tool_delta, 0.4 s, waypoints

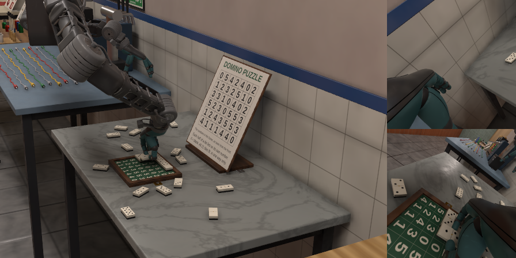R -136 726 1718, 3 100 -5, -44 6 90, 11, tips 17 29 107, 17 64 109, 6 45 62, -10 43 55. L -237 600 2365, 0 100 0, -99 0 -15, 96, tips 15 12 123, 21 -106 124, 4 -106 125, -13 -107 122. Camera 755, 1 34 94, 100 -2 0

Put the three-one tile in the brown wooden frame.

R495505508500499501489t501505497i501493497m500500500r500499501 L500500500500500499500
